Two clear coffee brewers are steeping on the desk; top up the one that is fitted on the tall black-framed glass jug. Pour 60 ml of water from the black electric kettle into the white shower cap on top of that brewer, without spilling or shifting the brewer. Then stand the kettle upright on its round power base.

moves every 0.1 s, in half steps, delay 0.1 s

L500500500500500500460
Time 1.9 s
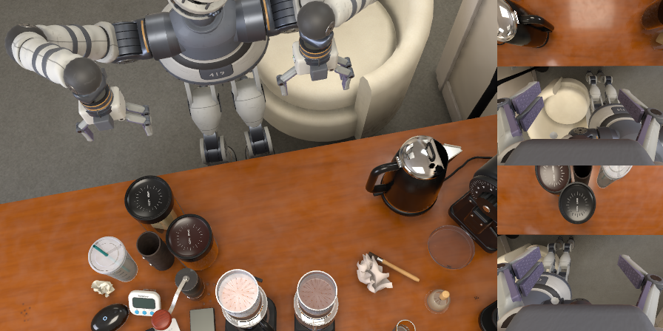C566 R399777392500600500401500483120e352747431 L507773414500600500401500483120e539748464

L497502495496504502460
L491508485488510505460
L486514473479520513500
L480518465470526517500e538536501
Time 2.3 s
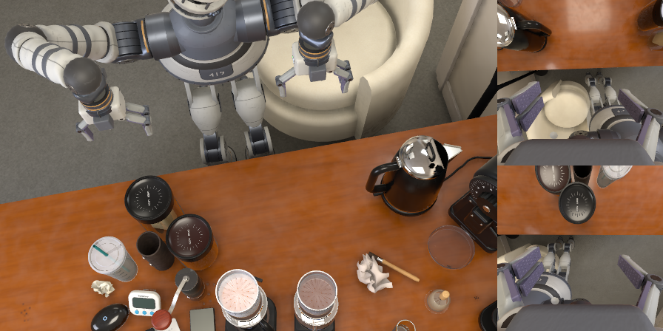C566 R399777392500600500401500483120e352747431 L506775412496600493401496489120e541749465

L474522456463532524500e552558494
L472528449454536527500e562576494
L472532443449538533500e567590501
L473532444445536535460e565594515
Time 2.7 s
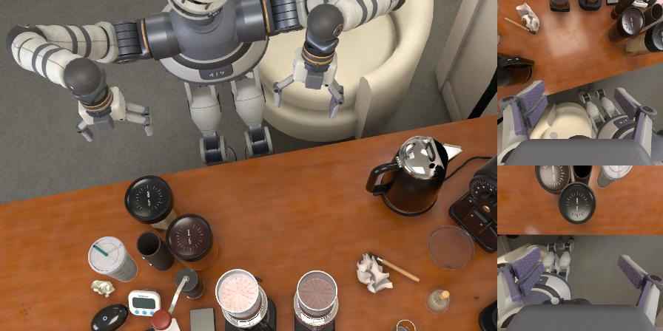C566 R399777392500600500401500483120e352748431 L500780402476592469403480516087e552762464

L476534447444532537460
L479536449442528535469
L485536452440524539500
L490540456439518540500
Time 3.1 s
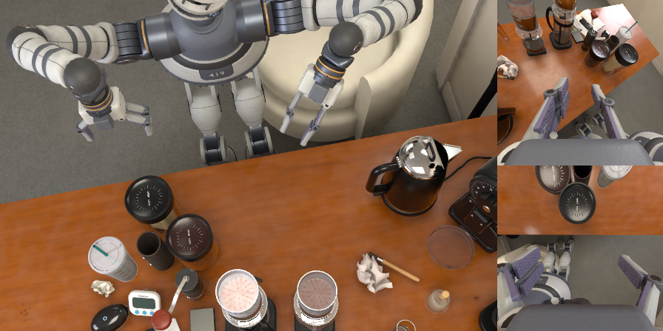C566 R399777392500600500401500483120e352748431 L496787392449567446415471544039e562779471

L496542461439508540500
L502542466437500539500
L506536477446494534500
L510524488464492522500
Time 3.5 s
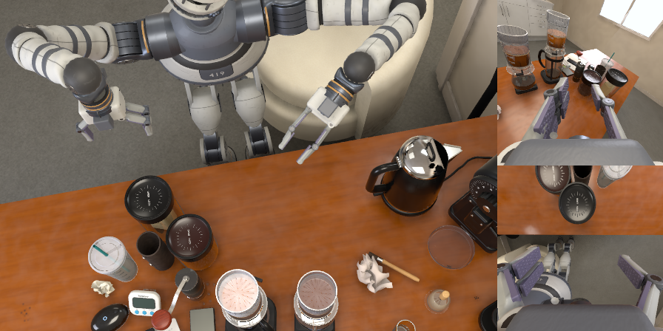C566 R399777392500600500401500483120e352748431 L496795385435527428424472558039e567794483

L508518494479492513500
L508514494484492510500
L507514495485492511500
L505514497485494511500
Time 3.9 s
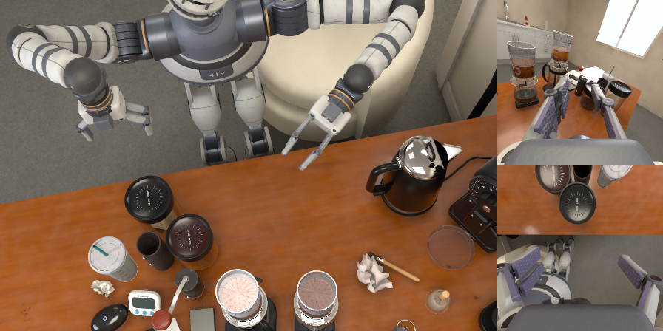C566 R399777392500600500401500483120e352748431 L497797384438511422423473558039e567797486

Re502500501 L503514497484494510500e501496506
Re501498498 L507516495481490510500e499486504
L515520497476482514500e502488501
L528534494475472518500e501498493
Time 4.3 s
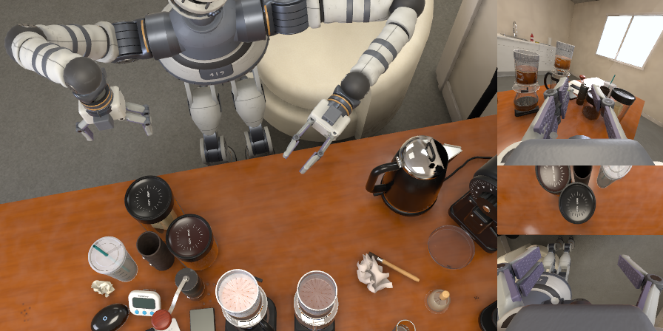C566 R399777392500600500401500483120e352747431 L498800383443496418421475556039e567796487

L534540497472466518500
L543546502469456519500
L552550509470444517500
L566556518476434514500
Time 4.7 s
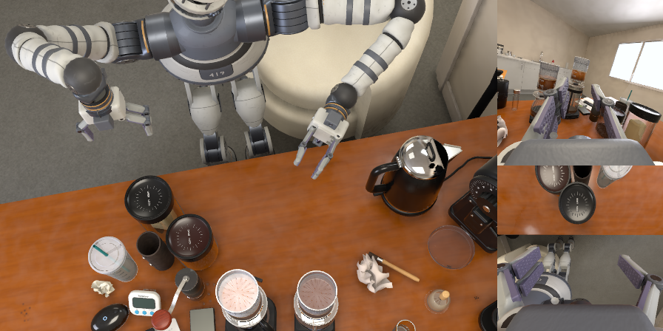C566 R399777392500600500401500483120e352748431 L506809384470472409411474537039e567797480

L574560527484430507500
L583562535494428498500e485534436
L585560541502430491500e487540456
L585556544508434484500e494538479
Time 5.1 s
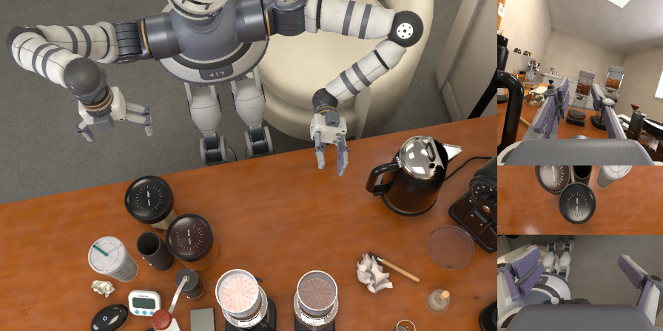C566 R399777392500600500401500483120e352748431 L520819389508466406403475501039e565800470

L580552545513444477500e497528495
L571544540515454476500
L560534534515466479500
L544524526511476483500
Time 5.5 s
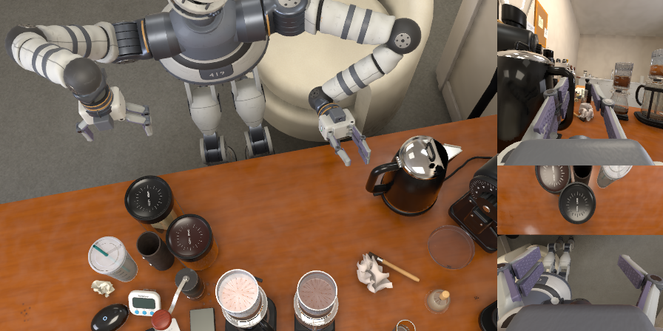C566 R399777392500600500401500483120e352748431 L536829398537471412407493464039e565806469

L530516517507484488500
L515510510
hold
L500500500500500500500
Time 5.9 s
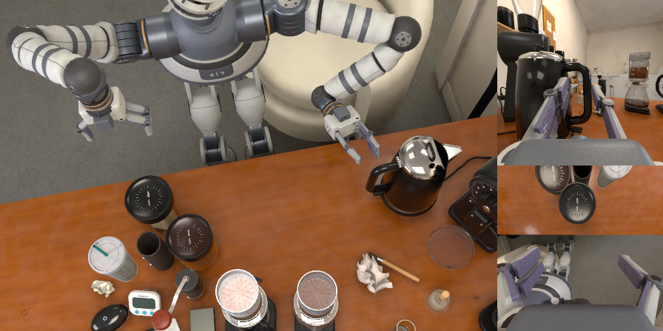C566 R399777392500600500401500483120e352748431 L539831401541472413410500457039e565806471

hold
hold
L503500487500506500500
L507502469500516500500
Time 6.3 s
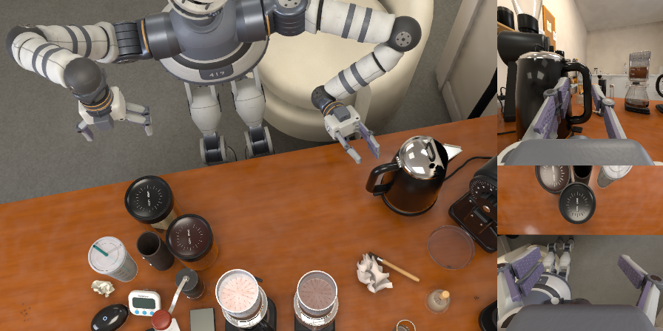C566 R399777392500600500401500483120e352748431 L539831401541472413410500457039e565806471

L510502454500522500500
L512502445500524500500
L511500442503520500500
L514494442503518500500
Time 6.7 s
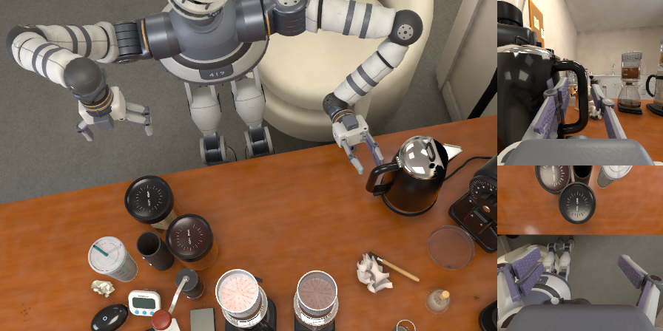C566 R399777392500600500401500483120e352748431 L542831390528471408404500471039e566803474

L511490449502512501500
L509490458
L506492471
L504496483
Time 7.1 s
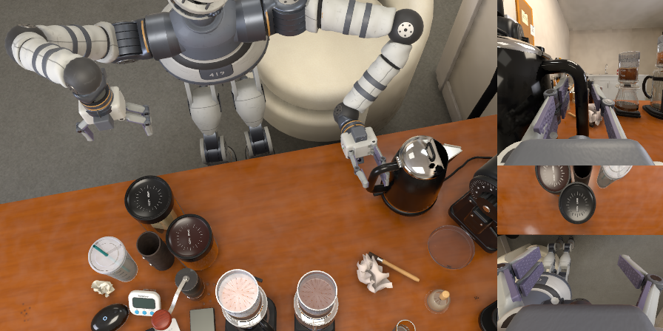C566 R399777392500600500401500483120e352748431 L544830382523472407403500476039e566802473

L502498494
hold
hold
L500500500500500500461
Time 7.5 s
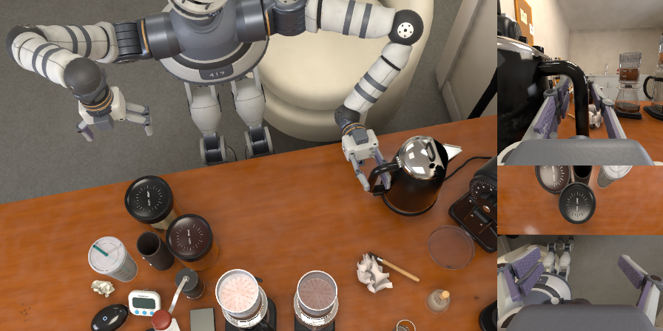C566 R399777392500600500401500483120e352748431 L544829381523472407403500476039e566801472

hold
hold
hold
hold
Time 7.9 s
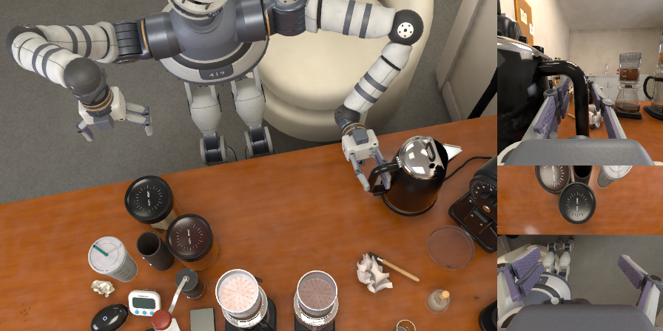C566 R399777392500600500401500483120e352748431 L544829381523472407403500476035e566801472

hold
hold
hold
hold
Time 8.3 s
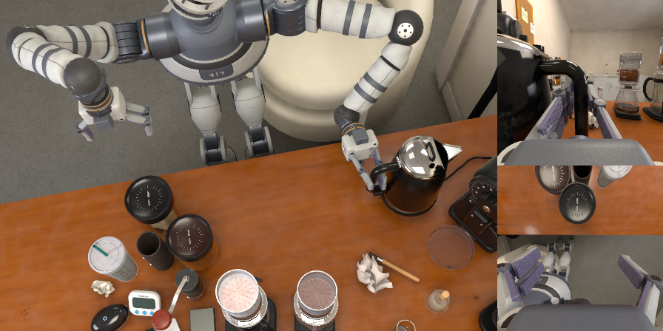C566 R399777392500600500401500483120e352748431 L544829381523472407403497476020e566801472

hold
L500492500
L500482500
L500464500
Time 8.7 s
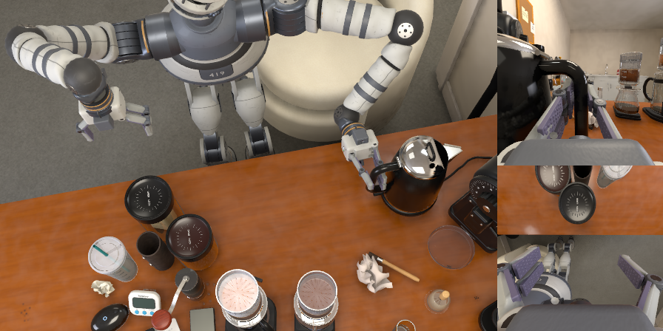C566 R399777391500600500401500483120e352748431 L544829381524473407403497476020e566801472

L498448499
L496440499500502490500
L497436497
L500442500
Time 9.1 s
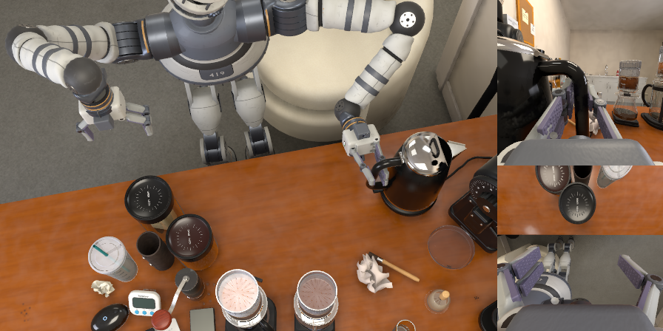C566 R399777392500600500401500483120e352748431 L544819380523473406403496477021e567799479

L499454502
L497474500
hold
hold
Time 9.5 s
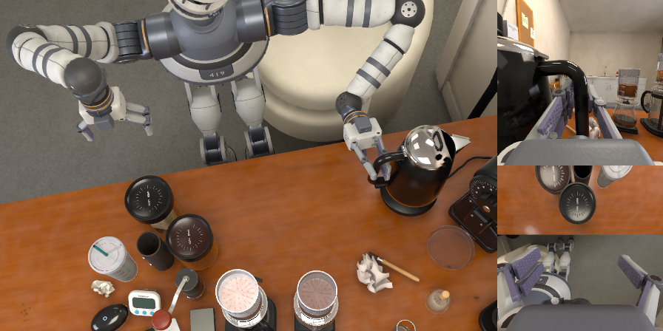C566 R399777392500600500401500483120e352748431 L544814381523473407403496477021e567799482

hold
L498486499
L496472499
L490454497502500488500
